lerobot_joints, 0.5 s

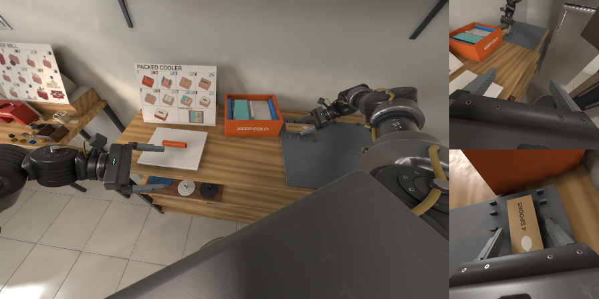R joints 75 65 -115 35 -39 69 -154, 493 -653 30, 36 60 -72, 86 -52 1, 84. L joints 51 37 -39 126 -67 13 -117, 400 50 225, -14 -89 -43, -97 21 -13, 110. Torso joints 751. Base. Camera 118 -30 599, 56 -25 -79, -41 -91 0
{"right_j1.pos": 74.9, "right_j2.pos": 65.0, "right_j3.pos": -115.2, "right_j4.pos": 35.3, "right_j5.pos": -39.2, "right_j6.pos": 69.0, "right_j7.pos": -153.7, "right_grip.pos": 76, "left_j1.pos": 51.2, "left_j2.pos": 37.0, "left_j3.pos": -38.6, "left_j4.pos": 125.8, "left_j5.pos": -66.9, "left_j6.pos": 13.3, "left_j7.pos": -117.2, "left_grip.pos": 100, "t1.pos": 750.9, "forward.pos": 0.0, "left.pos": 0.0, "turn_left.pos": 0.0}

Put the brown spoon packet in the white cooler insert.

{"right_j1.pos": 74.3, "right_j2.pos": 64.1, "right_j3.pos": -115.9, "right_j4.pos": 33.6, "right_j5.pos": -38.6, "right_j6.pos": 70.5, "right_j7.pos": -153.2, "right_grip.pos": 73, "left_j1.pos": 51.3, "left_j2.pos": 36.8, "left_j3.pos": -38.6, "left_j4.pos": 125.7, "left_j5.pos": -66.9, "left_j6.pos": 13.3, "left_j7.pos": -117.1, "left_grip.pos": 100, "t1.pos": 750.7, "forward.pos": -0.1, "left.pos": -0.1, "turn_left.pos": 0.0}
